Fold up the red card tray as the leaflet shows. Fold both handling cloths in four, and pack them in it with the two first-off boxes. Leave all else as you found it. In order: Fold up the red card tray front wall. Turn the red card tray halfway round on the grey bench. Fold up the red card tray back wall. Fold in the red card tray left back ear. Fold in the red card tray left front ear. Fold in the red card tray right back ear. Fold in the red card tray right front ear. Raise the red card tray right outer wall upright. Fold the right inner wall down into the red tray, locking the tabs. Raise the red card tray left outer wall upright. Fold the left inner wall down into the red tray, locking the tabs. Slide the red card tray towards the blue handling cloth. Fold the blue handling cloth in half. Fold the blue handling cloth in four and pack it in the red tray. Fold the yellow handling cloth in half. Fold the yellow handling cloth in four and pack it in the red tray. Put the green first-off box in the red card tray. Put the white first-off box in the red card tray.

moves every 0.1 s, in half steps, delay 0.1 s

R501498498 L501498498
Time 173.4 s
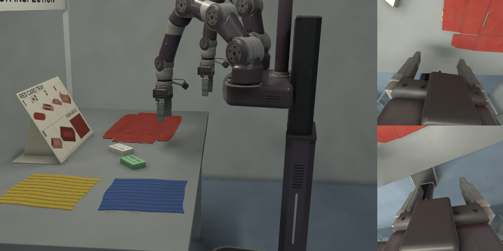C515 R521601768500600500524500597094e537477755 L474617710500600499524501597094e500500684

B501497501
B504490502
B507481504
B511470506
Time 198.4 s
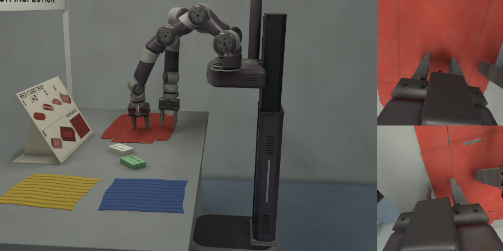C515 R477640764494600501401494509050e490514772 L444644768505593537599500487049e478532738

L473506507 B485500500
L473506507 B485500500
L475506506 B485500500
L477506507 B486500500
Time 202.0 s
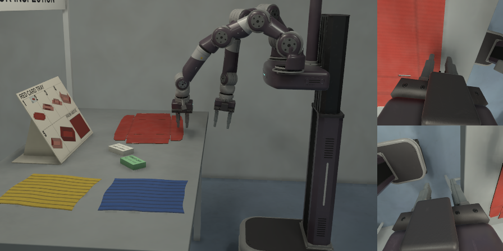C515 R539640763487599501401487508050e560515772 L493640764503597525600500491030e537532736

R498500539501498512500 L471500531484494501500
R498498539501500512500 L471500531484494501500
R498498539501500512500 L471500531484492501500
R499498537502500510500 L471500531484492501500
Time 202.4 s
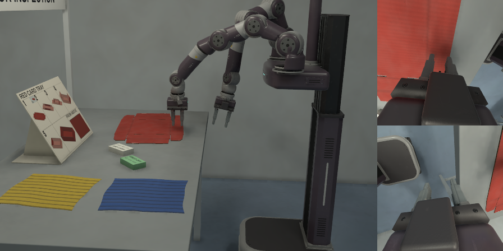C515 R537640771478598501403478508050e567517781 L487640770501599513600499496030e535537743

R498498534502498510500 L471502529486494502500
R497498531502498510500 L477506522488496501500
R497496530502500510500e512502521 L484510517492498503500
R497496525500500509500 L494518508497498503500
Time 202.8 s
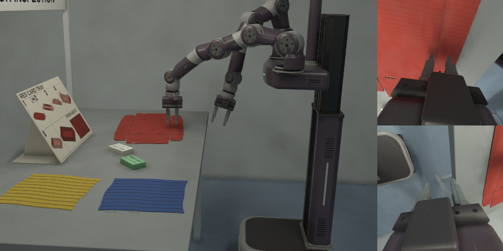C515 R536639778471596502405471507050e574519788 L480641776501600502600499500030e534548749

R497498521501500507500 L499522502
R499498513502500505500 L503514499500500500500
hold
Re496500498 Le497494503
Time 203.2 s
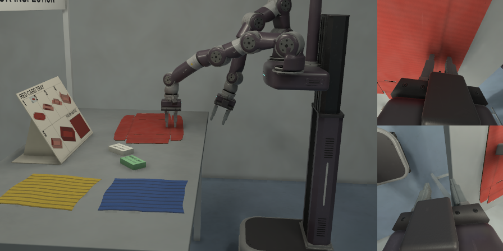C515 R535639783466594502406466507050e576519791 L479645777500600500600500501030e535555750

hold
hold
hold
L507498499
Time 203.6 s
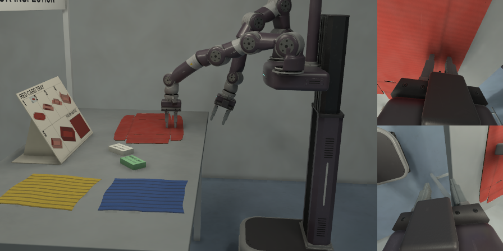C515 R535639783466594503406465506050e576519791 L479645777500600500600500501030e534554750

L513498500e501478503
L518498499e500468504
L521498498500502500500e495468506
L523498497e498470505
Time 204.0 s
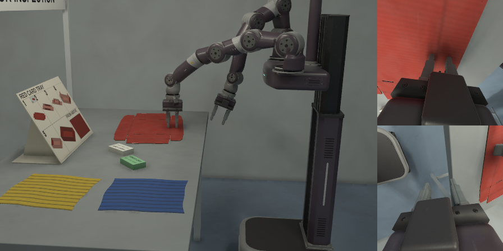C515 R535639783466594503406465506050e576519791 L481645777500600500600500501030e534550751

Re500500500 L526498496e503474503
L523496497e505478502
L523498497500502500500e505482502
L521496498
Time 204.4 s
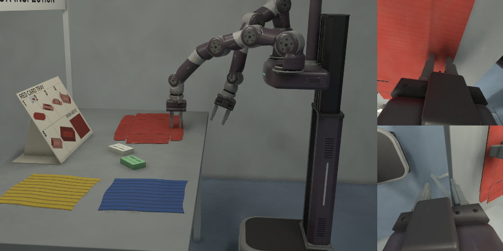C515 R535639783466594503406466506050e576519791 L486645776500600500600500500030e534543752

L519498498
hold
hold
hold
